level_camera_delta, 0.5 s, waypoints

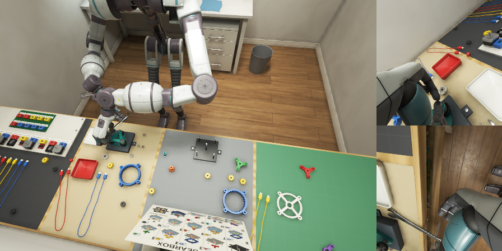R -462 982 685, 79 6 -61, -5 100 3, 84, tips 21 6 153, 30 110 154, 6 110 155. L -461 911 482, 0 100 1, 37 -1 93, 4, tips 24 -39 133, 27 -73 135, 9 -55 79. Base. Camera 984, -4 85 52, 100 4 0

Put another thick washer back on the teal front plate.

R500500500500500500501t500500500i500500500m500500500 L500507500500500500496t501492497i501507497m500500500 B500500500
